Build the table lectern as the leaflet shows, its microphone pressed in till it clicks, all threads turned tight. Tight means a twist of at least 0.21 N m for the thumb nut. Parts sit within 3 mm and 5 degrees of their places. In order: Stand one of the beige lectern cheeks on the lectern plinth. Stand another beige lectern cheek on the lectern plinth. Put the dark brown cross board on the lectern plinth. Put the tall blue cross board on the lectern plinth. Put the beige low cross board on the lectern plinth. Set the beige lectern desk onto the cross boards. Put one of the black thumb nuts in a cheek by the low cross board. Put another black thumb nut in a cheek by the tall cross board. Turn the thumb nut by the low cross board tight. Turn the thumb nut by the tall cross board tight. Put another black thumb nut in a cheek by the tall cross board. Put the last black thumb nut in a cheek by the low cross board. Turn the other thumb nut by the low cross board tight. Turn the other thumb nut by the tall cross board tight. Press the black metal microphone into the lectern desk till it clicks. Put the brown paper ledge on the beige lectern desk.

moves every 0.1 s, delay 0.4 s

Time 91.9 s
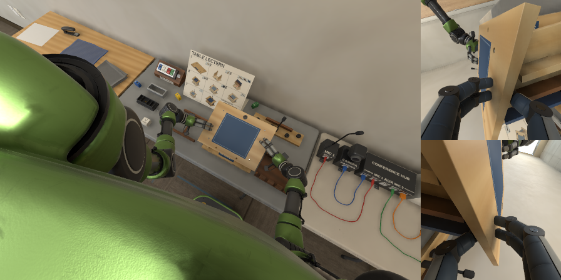C566 R569711341447506585470405488006t500488644i512512646m488511645e557653222 L501714364595516473496592539005t500518645i512496640m488496640e456651294

L503507501
R500500499 L502503500
L502502499501499500500
hold
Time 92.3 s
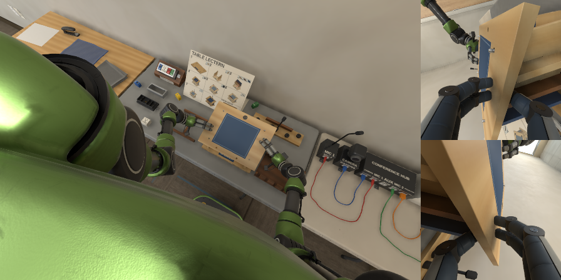C566 R569713342447506585470405488006t500488644i512512645m488511645e559653225 L501717365595516473496592539005t500518644i512496640m488496640e456650297

Lt500467480i500517492m500516492
hold
L500499499499500497500
hold
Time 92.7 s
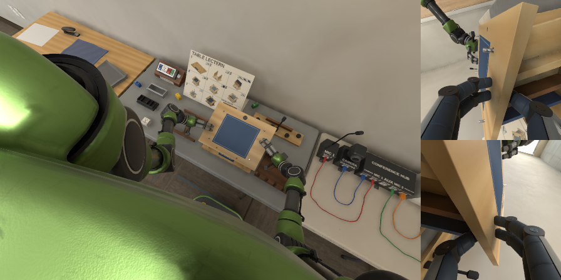C566 R569714343447506585470405488006t500488644i512512645m488511645e559653226 L502717365595515473496592539006t500518644i512495641m488495641e456650299

hold
hold
L500498499499500497500
hold
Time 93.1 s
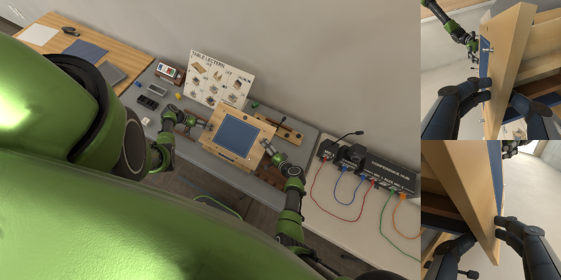C566 R569714343447506585470405488006t500489644i512512645m488512645e559653225 L502717365595513473499592538005t500517644i512494641m488495641e456649300

L500498499t500467479i500517492m500516493
hold
Rt500530480i500473485m500475487 Lt500468480i500516493m500515493
Rt500516492i500486494m500487495 L501499498502500503500t500484493i500508497m500508497
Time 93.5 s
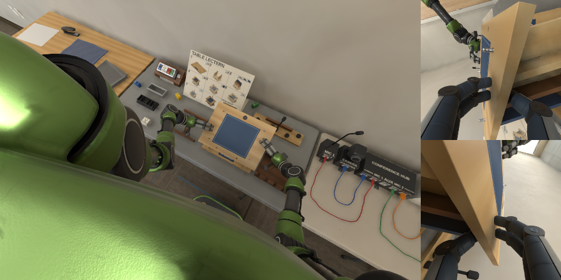C566 R569714342447506585470405488006t500489644i512512645m488512645e559653225 L502717365596510472501593537005t500517644i512494641m488495641e456649301

Rt500499500i500500501m500500501 Lt500501500i500501500m500501500
Rt500499500i500501500m500502500 Lt500502500i500499500m500499500
Rt500498500i500503500m500503500 Lt500502500i500497500m500497500
Rt500497499i500503499m500503499 Lt500502499i500496500m500496500
Rt500491500i500509500m500509500 Lt500505500i500489502m500489502
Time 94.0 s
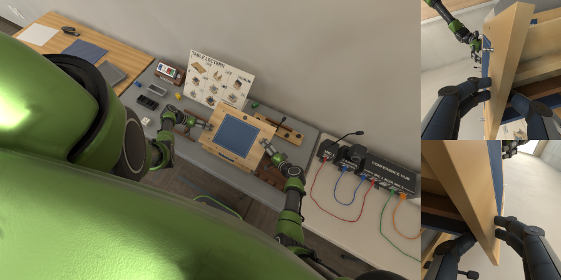C566 R569714342447506585470405488007t500488644i512512646m488512646e559653225 L502717365595511472500593538006t500518644i512494641m488495641e456649300

Rt500490501i500510501m500509501 Lt500507501i500488504m500487504
Ri500508501 Lt500503501i500488504m500488504
Li500492503m500492503
Rm500502500 Lt500499501m500495502
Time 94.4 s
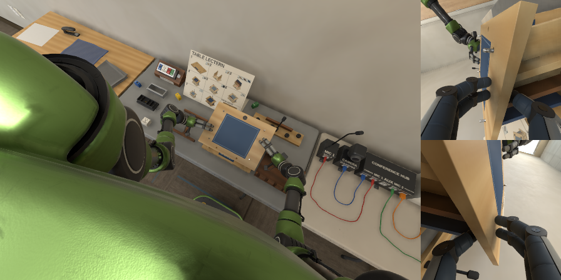C566 R569714343447506585470405488014t500484644i512515646m488515646e559653225 L502717365595512472499592538013t500521644i512491641m488491642e456649300

Li500497501m500497501
Rt500499500
hold
Lm500499500
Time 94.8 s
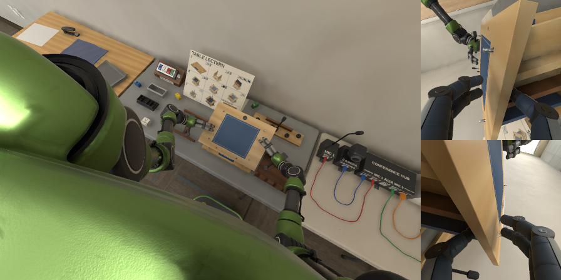C566 R569714343448506585470405488031t500475645i512524647m488523647e559653225 L502717365595512472499592538030t500526645i512478646m488478646e456649300

Lt500501500
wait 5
L503503498501499503500
R501500498500499500500 L504506499502498506500
R505501494 L498506501
R509502488 L490503503501499503500
R516503478 L477501508
